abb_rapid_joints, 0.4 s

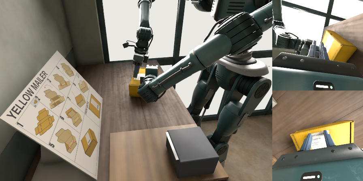R joints 94 25 -124 96 -103 59 104, 485 -133 905, 19 -9 -98, -46 -89 -1, 40. L joints 78 16 -132 55 -160 -79 -43, 441 -1 965, -45 -88 -11, 6 9 -99, 12. Torso joints 487. Base. Camera 709 635 1296, -23 -81 -53, -96 29 -3
T_ROB_R: MoveAbsJ [93.9,24.7,-124.3,95.5,-103.3,58.8,104.4], vmax, fine, tool0;
T_ROB_R: g_MoveTo 40.3;
T_ROB_L: MoveAbsJ [78.2,16.0,-131.9,55.1,-159.5,-79.3,-43.3], vmax, fine, tool0;
T_ROB_L: g_MoveTo 12.2;
Set_torso [487.5];
Set_base [0.0,0.0,0.0];

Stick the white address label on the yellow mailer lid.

T_ROB_R: MoveAbsJ [92.6,23.8,-124.7,99.1,-107.1,59.2,110.4], vmax, fine, tool0;
T_ROB_L: MoveAbsJ [79.2,16.6,-131.8,56.6,-159.5,-79.0,-42.9], vmax, fine, tool0;
